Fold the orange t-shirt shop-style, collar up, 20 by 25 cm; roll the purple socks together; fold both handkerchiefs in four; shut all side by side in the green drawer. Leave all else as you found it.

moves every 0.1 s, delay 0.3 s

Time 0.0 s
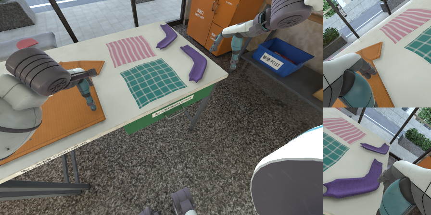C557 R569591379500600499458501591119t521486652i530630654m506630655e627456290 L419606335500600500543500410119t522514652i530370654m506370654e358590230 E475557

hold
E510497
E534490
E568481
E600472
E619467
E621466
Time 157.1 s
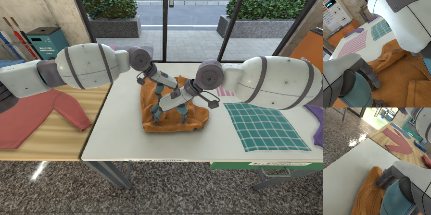C548 R506613332499600501400499500095t521500653i530615655m506616655e637552293 L503614367501600500402501483030t521468653i530417654m506417654e379554311 E500548

Lt500499500
R500502499
R500503497 Lt501498500i500501500
R500503493 Lt501494499i500504500m500502500
R500502490i501500501 Lt501492498i500505499m500503499
R500502487
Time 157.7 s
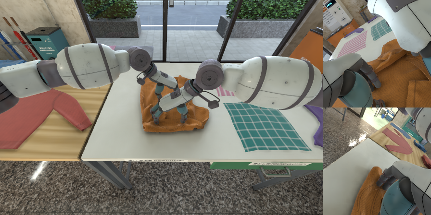C548 R506614332499600501400499500095t521500653i529615654m506616655e637552293 L503614367501600500402501483030t521467653i530417654m506417654e379554311 E500548

R500502486e503497497 Lt500498500i500501500m500501500
R500502486 Lt499502501
R500501486i501500500 Lt499503501i500498501
R500502486
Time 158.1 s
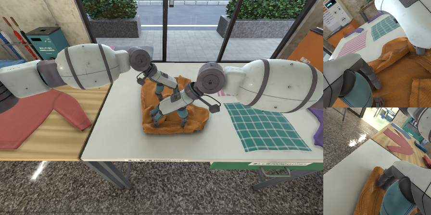C548 R506614328499600501400499500095t521500653i530616655m505616655e638553292 L503614367501600500402501483020t522461652i530421654m506419653e379554311 E500548

R500502487t501500500
R500502489 L500503500t499502501i500499500
R500502491t502500500 Lt499502501
R501502494i500501499m501500499
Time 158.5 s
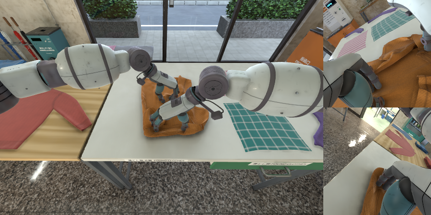C548 R506614322499600501400499500095t521500653i530615655m505616655e640552290 L503614367501600500402502483021t522462652i530420654m506420654e379554311 E500548

hold
Rm502500500
Rt502499501
Rm501499501 Lt499502500
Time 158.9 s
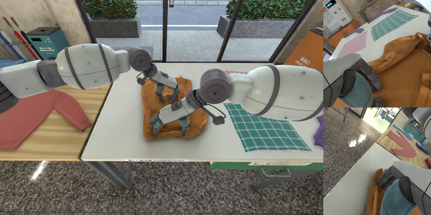C548 R506614318499600501400499500095t521501653i530616655m505616654e641552289 L504614367501600500402501483022t522462653i530420654m506420654e379554311 E500548

hold
hold
Ri500500501
R500502499t501500500i500496501m500499500 Lm500500501
R500502496t500504500i500493501m500497500
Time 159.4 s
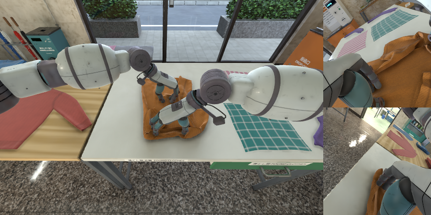C548 R506614318499600501400499500095t521500654i530616654m506616654e641552289 L504614367501600500402501483022t522462652i530420654m506420654e379554311 E500548

R500502493t500509500i500491500m500496500
R500502490t501511501i500491500m500495500
R500502488t501508500m500496500
R500502487t502503500m500496500e502497498
R500502486t502500500
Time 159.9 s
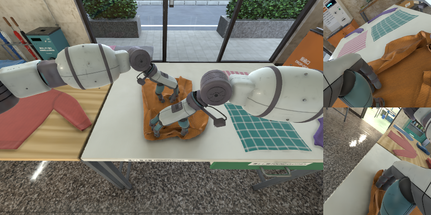C548 R506614316499600501400499500085t520505654i530608655m506613654e641552288 L504614367501600500402501483022t522463652i530420654m506420654e379554311 E500548

R500502486t503499500m500497501
R500502486499500500500t503499500
R500501486t503498499m500499500
R500501487m500499500
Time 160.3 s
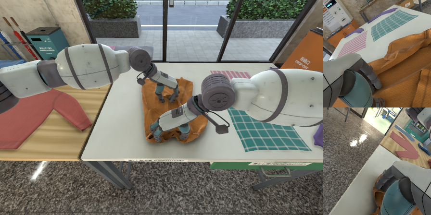C548 R506614311500600501400500500077t519509654i530604655m506609654e642551287 L504614367502600500402502483022t522463652i530420654m506420654e379554311 E500548

R500501487
R500500487t500501500i500499500m500498500
R500499488
R500499490
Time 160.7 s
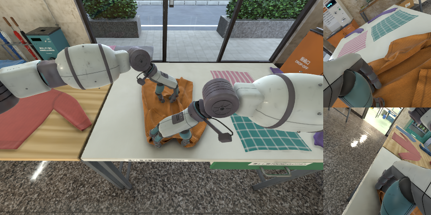C548 R506614305500600501400500500077t521508653i530604655m505607654e643552286 L504614367502600500402502483022t522463652i530420654m506420654e379554311 E500548

R500500492
R500500494t500501500i500503500m501501500
Rt500498500i500506500m501505500
Rt500494500i500509500m500508500
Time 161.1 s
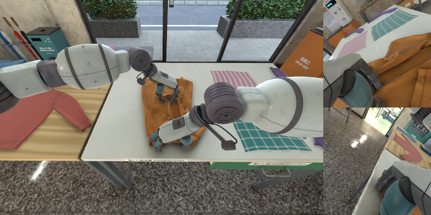C548 R506614300500600500400500500075t521509653i530603655m505605654e644553285 L504614367502600500402502483022t522463652i530420654m506420654e379554311 E500548

Rt500491500i500510499m500509500
Rt500493500
hold
Ri500501500
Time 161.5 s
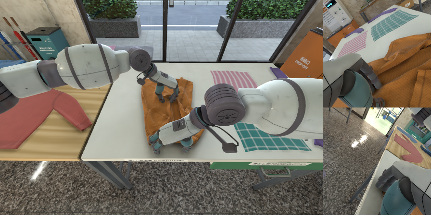C548 R506614299500600500400500500085t521505653i530611655m506611654e644553284 L504614367502600500402502483022t522463652i530420654m506420654e379554311 E500548

hold
Rt500502500i500497500m500499500
R500493500t500505500i500493500m500495500 L499497500
R500483500t500509500i500491500m500492500e499489502 L499490500
R503475502t500511500i500490500m500490500e503484499 L500481500
R507471505500502500500t500511500i500489500m500489500e505483495 L500475500t500502501i500499501m500498500
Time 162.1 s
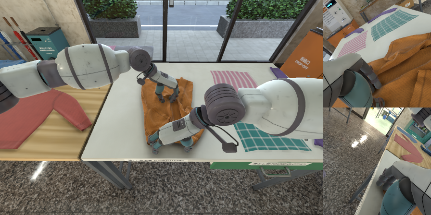C548 R506614299500600500400500500095t521500653i530615654m506615654e644553284 L504614367501600501402502483022t522463652i530420654m506420654e379554311 E500548

R517475510500504500500t500511500i500489500m500489500e512486485 L494474498500499500500t500504501i500497501m500497500
R526483517500506500500t500511500i500489500m500489500e518489476 L486478496500497500500i500498500
R531489521500508500500t500510500i500489500m500489500e520491471 L478482495500495500500t500502500
R532491522500509500500t500509500i500489500m500489500e519492470 L474487494499494500500
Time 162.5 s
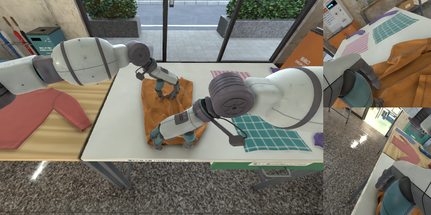C548 R508604300500600500400500501072t521511653i530603654m506604654e646547283 L503607367502600500402502483024t521464653i530419654m506419655e378550311 E500548

R533492522500508500500t500509500i500491500m500490500 L472491493499495500500
R533492522500508500500t500509500i500496500m500495500 L472492493500495500500
R533494522499508499500t500499500m500499500 L472492493500494501500e476492480
R533494522500508499500t501508498i500493499m500496499 L471492493499494501500e479491481
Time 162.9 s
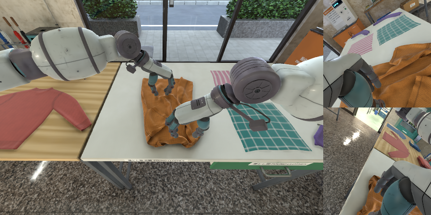C548 R520598308499600501401499512045t521524653i530589654m506590654e654543272 L495599365502600500403502476030t521467653i530417654m506417655e370546306 E500548

R533493523500508500500t500501500i500499500m500498500 L471492493499494501500e479493480
R533493522500509500500t500503500i500499500m500499500 L471494492499494500500e480496479
R533493522500509499500t501512498i500494499m500496499 L471493493500494500500e480495478
R532493522500508499500t499500500i500501500m499500500 L472493493500494501500e482494479
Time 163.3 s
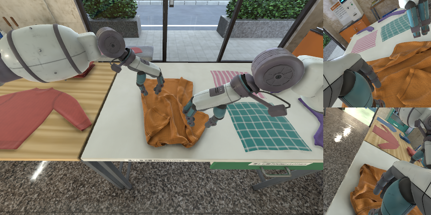C548 R534595317499600500403499524034t521529653i530584654m506585654e660541260 L483595362501600500405501468030t521468653i530417654m506417655e360543297 E500548

R532493522500508500500t499498501 L472493493499494501500e483495479
R533494523500508500500m500502501 L472493493499495500500e482495477
R531494521500508499500i500502501 L473493493500495500500
R528494518500507499500 L476494494500495501500
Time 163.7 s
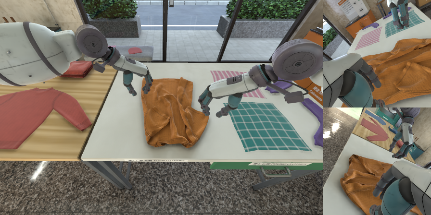C548 R548592327499600500407499536021t522539652i530579654m506581654e663539252 L470592358501600500409501460030t521468653i530417654m506417655e352541288 E500548

R522495515501506499500 L480495496500496501500
R517497512501504500500 L485496497499497500500
R510498507500502500500 L492498498499498500500
L497500499
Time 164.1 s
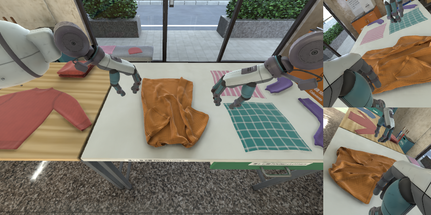C548 R562589336499600500411500546031t521532654i530584655m506583655e665539246 L459589355500600500412500452030t521468653i530417654m506417655e344539278 E500548

hold
hold
R496502500t500503500i500498500m500499500 L507501498t500498500m500501500
R491504500t500507500i500494500m500495500 L514502495t500494500i500504500m500505500
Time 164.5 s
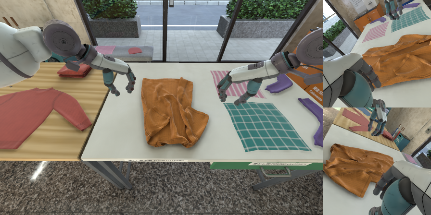C548 R567589339499600500413499550031t521532654i530584655m506583655e665539245 L455588354500600500414500450030t521468653i530417654m506417655e342539275 E500548

R487505501i500494500m500495500 L520504493
R485506501t500506500i500494500m500495500 L524505493t500495500i500504500m500505500e507499512
R483506501t500506500i500494500m500495500e496499512 L528505491t500495500i500505500m500506500e511498516
R483506501t500505500i500494500m500495500 L529504491t500495500
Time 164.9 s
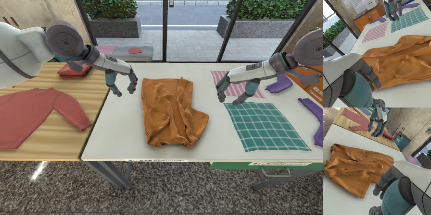C548 R565589339500600500413500550026t521535654i530581655m506582655e665539246 L458589353500600500413500450027t521466653i530418654m506418655e343539276 E500548

R482506501t500506500i500493500m500495500 L529504490t500495500i500505500m500506500
R482508500t500506500i500493500m500494500 L529506490t500495500i500505500m500506500
R483508500t500506500i500493500m500494500 L529506491t500495500i500505500m500506500
R484510500t500506499i500495499m500494499 L529506491t500495500i500505500m500506500e515501518
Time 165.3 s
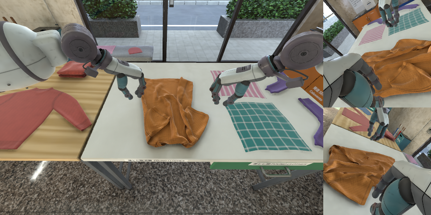C548 R558592340500600500413500550011t521542654i530574655m506575655e663539251 L469591350500600500414500450014t521459653i530424655m506426655e347539283 E500548

R486512501t500503499m500497499 L529506490t500495500i500505500m500505500e514500517
R487514501t501509497i500493498m500497499 L529506490t500495500i500505500e517503518
R491516500t501512496i499491497m500497499 L528509491t500497499i500502499m500502499e518506518
R494517500t501513495i499490496 L526512491t501487496i500509497m500504498e518506517
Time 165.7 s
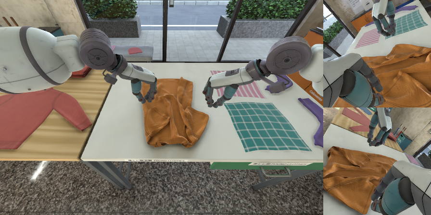C548 R550595340500600500413500550000t521549654i530566655m506568655e661541257 L481593346500600499414499450002t521453654i530430655m506433655e354540290 E500548

R497519500t501505499i500495498m500501500 L523517492t502480492i499513494m500506496e515508514
R498519500t501502500i500497499 L518521494t503474489i499518493m501508496
R499517501t501501499i500498499 L511524496t502482493i499513495m501505498
R499515500 L506524497t502490496i500508497m500502499
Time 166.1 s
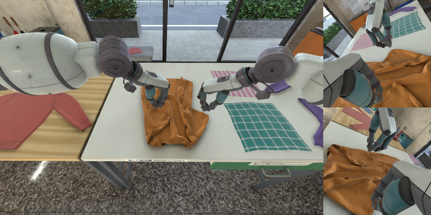C548 R546602340500600500413500550000t521552652i530565655m506564653e660543260 L493597342500600499414499450000t522448653i530433654m506436654e361542298 E500548

R499512500t501502499 L503520498t501498499i500502499m499499500
R499509500 L502515498t500501500i500501500m499498501
R500505500 L502508499t500500499i500501500
hold
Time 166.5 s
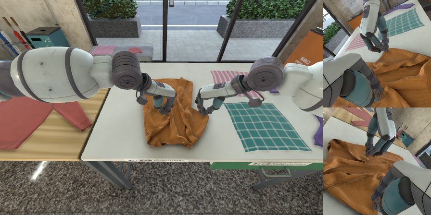C548 R546610340500600500413500550000t521551652i530565655m506566654e659545261 L499607340500600499414500450000t521446652i530434654m506438653e365548301 E500548

L500500500i500501499
hold
R500500500
R500504500 L500503500
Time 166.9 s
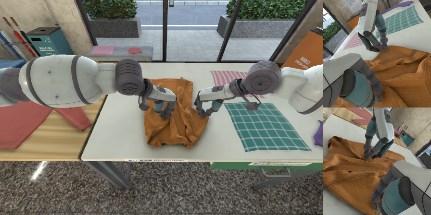C548 R545612340499600500413500550000t520551653i530565655m506566654e659546261 L500611339500600499413500450000t521449652i531434655m505436654e366550301 E500548

R500507500 L500507500
R500508500 L500508500m500502500
R500506500t502513496i500489497m500496499 L500506501t502487496i499509497m501506498
R500504500t504525490i499482493m501493497 Lt503476490i499516493m501509495e501498501
Rt505531486i498477490m501491496e500497501 Lt504470487i498519492m501510495
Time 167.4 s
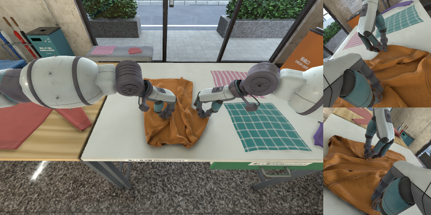C548 R545614340500600500413500550000t520551653i530565655m506566654e659547261 L500612339500600499413500450000t521449652i531434654m505436654e366551301 E500548

Li498520491
hold
hold
hold
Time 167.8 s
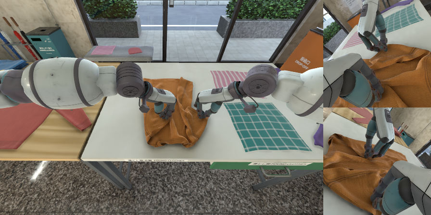C548 R545615340499600500413499550000t520554652i531564655m506563653e659547261 L500613340500600500413500450000t520445651i530435654m506440653e366551302 E500548

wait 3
R502502499 L497502499
R504502498 L494502499
R506501498 L490502498
R508502498 L488502498
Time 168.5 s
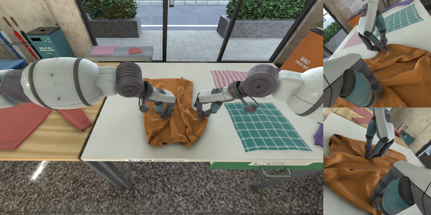C548 R545615340499600500413499550000t520555652i532563655m507563653e659546261 L500613340500600500413500450000t519444651i528434654m505440654e366551301 E500548

R509502498 L487501498
R509501497 L487502499
R509502497 L486502499
R509502497 L486501499
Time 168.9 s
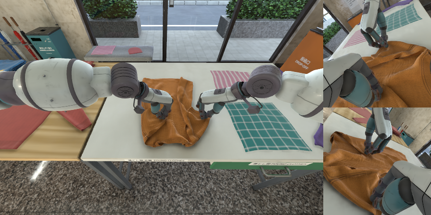C548 R548615339499600500413499550000t520555652i532563655m507563653e660546259 L496613339500600500413500450000t519444651i528434654m505440654e363551299 E500548

R509501498 L486502499
R510502498 L486502499e490495490
R510502498 L486501499
R510502497 L485502499
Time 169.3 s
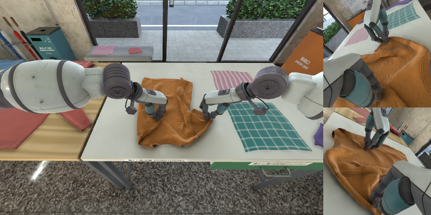C548 R552615338499600500413499550000t520555652i532563655m507563653e661546255 L490613338500600500413500450000t519444651i528434654m505440654e358551295 E500548

R509502497 L486502499
R509502497 L486502499
R510502498 L486502499
R510502498 L486501499
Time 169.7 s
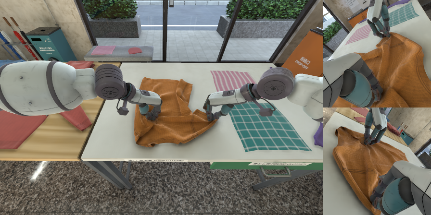C548 R556615337499600500413499550000t520555652i532563655m507563653e663545252 L484613338500600500413500450000t519444651i528434654m505440654e354549290 E500548

R510502497 L485502499
R509502496 L486502499
R509502496 L487502499
R508502497 L488502500
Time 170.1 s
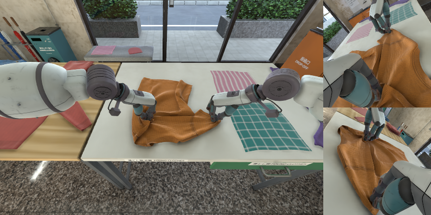C548 R559615336499600500413499550000t520555652i532563655m507563653e664545248 L479613337500600500413500450000t519444651i528434654m505440654e350549285 E500548

R506502498 L489502500
R505502498 L491502500
hold
R502502500500501499500
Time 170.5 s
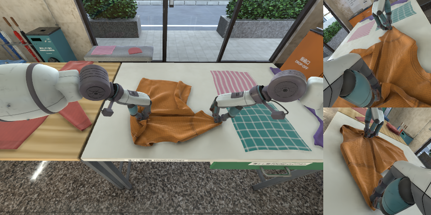C548 R562615334499600500413499550000t520555652i532563655m507563653e665544245 L474613337500600500413500450000t519444651i528434654m505440654e347548281 E500548

hold
R502502500
hold
hold
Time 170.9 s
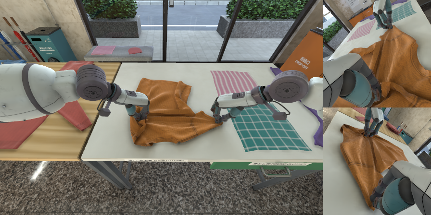C548 R563615334499600500414499550000t520555652i532563655m507563653e666544244 L473613336500600500413500450000t519444651i528434654m505440654e346548279 E500548

L496502500
L493501500e496495495
L490501499
R501502501 L489501499
R500502500 L488501499
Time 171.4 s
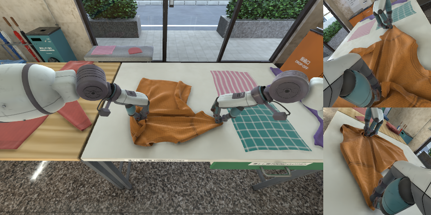C548 R563615334499600500414499550000t520555652i532564655m507563653e666544243 L472613336500600500413500450000t519444651i528434654m505440654e345548279 E500548

L488500499
R500502500 L488501499
L488501499
L488501499
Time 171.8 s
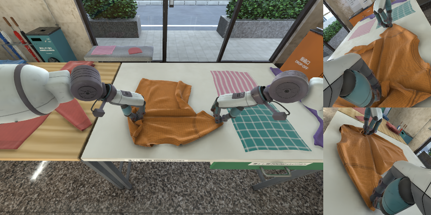C548 R563615334499600500414499550000t520555652i532563655m507563653e666544244 L468613336500600500413500450000t519444651i528434654m505440654e343547275 E500548

R500502500 L487501498
R499502500 L487501498
L488500499
L488500499
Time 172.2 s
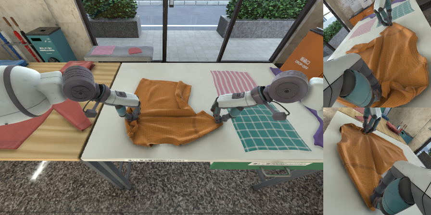C548 R563615334500600500414499550000t520555652i532563655m507563653e665544244 L463613335500600500413500450000t519444651i528434654m505440654e340546270 E500548

L488501499
L489501499
R499502500 L490501499
L492501500
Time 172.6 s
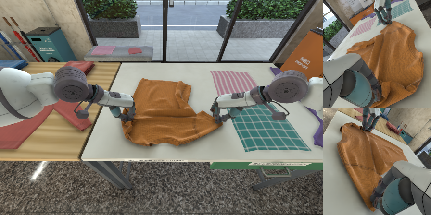C548 R563615334500600500414499550000t520555652i532563655m507563653e665544244 L457613334500600500413500450000t519444651i528434654m505440654e337546265 E500548

L494500500
hold
L499501500
hold
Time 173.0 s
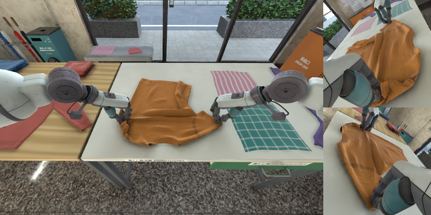C548 R562615334500600500414499550000t520555652i532563655m507563653e665544244 L453613334500600500413500450000t519444651i528434654m505440654e335546262 E500548

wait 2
L496500500
L492501500
L489501499e496496491
L488501499e494494489
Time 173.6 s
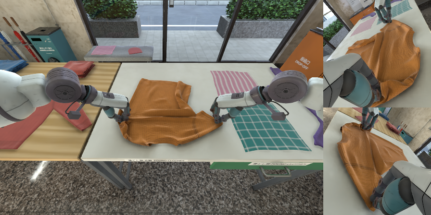C548 R562615334500600500414499550000t520555652i532563655m507563653e665544244 L452613334500600500413500450000t519444651i528434654m505440654e335546261 E500548

L486501499
L485501499
L484501499
L484501499
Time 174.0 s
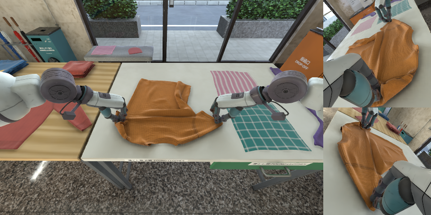C548 R562615334500600500414499550000t520555652i532563655m507563653e665544244 L448613333500600500413500450000t519444651i528434654m505440654e333544257 E500548

L485501499
L485501500
L486501500
L487501499
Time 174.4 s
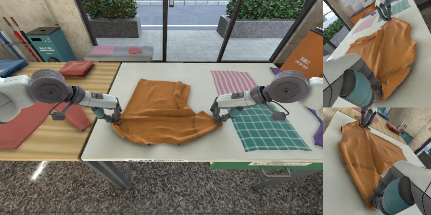C548 R562615334500600500414499550000t520555652i532563655m507563653e665544244 L442613333500600500413500450000t519444651i528434654m505440654e331543252 E500548

L489501500
L493500500
L497500500
hold
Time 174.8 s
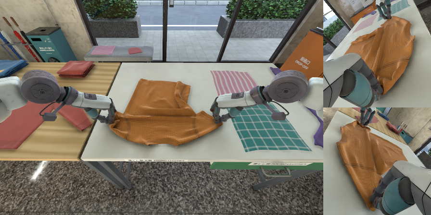C548 R562615334500600500414499550000t520555652i532563655m507563653e665544244 L436614332500600500413500450000t519444651i528434654m505440654e330543246 E500548

hold
hold
hold
hold
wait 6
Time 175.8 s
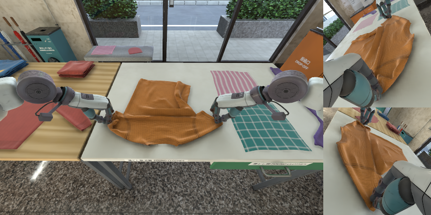C548 R562615334500600500414499550000t520555652i532563655m507563653e665544244 L434614332500600500413500450000t519444651i528434654m505440654e329543245 E500548

R501493500 L497492500
R501484501 L495483501
R500475503 L494476505
R499472508 L495474511
R498475518e495493516 L498478521
R497480528t505527487i497481490 L502482531e507495524
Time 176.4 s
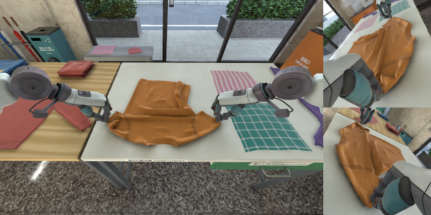C548 R563610334500600500414500550000t520555652i532563655m507563653e666543243 L432609332500600500414500450000t519444651i528434654m505440654e329542244 E500548

R497484534 L505486536t505477490i501519492m501505496
R497486535i498480490 L506487536
R497486535t506524489i501480491m500494497 L506488535i499518492
R497486534t505517492i502485494m499497498 L506488534t503483493i496513494m501504498
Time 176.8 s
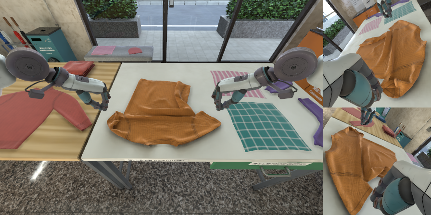C548 R562600343500600500414500550000t519555652i529564655m507563653e664541249 L432599343500600500414500450000t519444651i529434654m505440654e330540249 E500548

R497487534t504510495i504490496m499500499e488497527 L506488535t502490495i496509496m501502498e513496527
R497487535t504503498i505496499m499502501e487495526 L506488535t502496498i499505498m500501500e513495527
R497488533t501496500i501500500m500504502e488496524 L506488532t501502500i499501500m499499501e513496524
R497490528 L505490528t500504500i499500500m499498501e513498523
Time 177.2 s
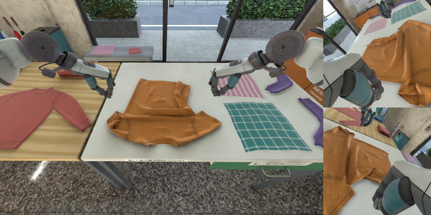C548 R560594358500600500413500550000t518555651i528565655m505564653e659541261 L434594358500600499413500450000t520443651i532435654m506438653e335540262 E500548

R498491522m500502501 L504491523i499500500e510498517
R499493516 L503494517t500503500i501500500e508498513
R499496509t502511496i500493497m500496498 L502497509i501500500
Rt504522491i499485493m501492496
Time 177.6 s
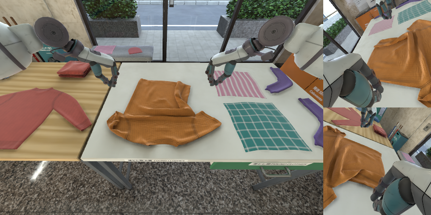C548 R559590371500600500413500550000t519551651i531565655m505567654e654540272 L437589371500600499413500450000t520446651i531434655m505437654e341538273 E500548

Rt504525489i499483492m501491496 Lt501495499i499504499m500502500
Rt503516494i498490496m501495498 Lt502483494i499511495m501506497
Rt502506497i497497498m500498499 L501500501t504473488i499518491m501509495
R495502504t501496501i497505502m501500500 L505502506t503479491i499514493m501507496
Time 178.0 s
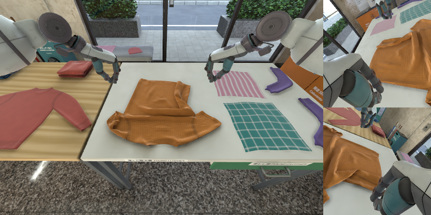C548 R559588374500600500414500550000t519555650i533562654m505565653e652539275 L437588374500600499413500450000t520448651i532433655m505436654e343538277 E500548

R489504510t501491503i499506503m500501501 L510504512t502489495i497507497m501504498
R483506515t501491503m500501501 L515506519t500501500i496498501m501501499
R479507518t501492502i501505502 L518507523t500508502i498495502m501499500
R477507520 L521507525t500510503i500495502m500499501
